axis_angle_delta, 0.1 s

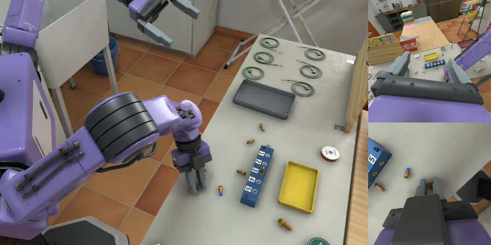R 482 -141 17, 8 -41 -91, -98 -17 0, 20. L 493 61 392, 61 -72 -32, -79 -52 -32, 94. Camera 291 -603 786, 21 66 -72, 96 -29 1

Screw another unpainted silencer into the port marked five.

right position: -0.1 0.2 0.5; rotation: 0.50 0.28 0.82 0.6; gripper: 2.6
left position: 0.0 0.0 0.0; rotation: -0.02 0.09 1.00 0.1
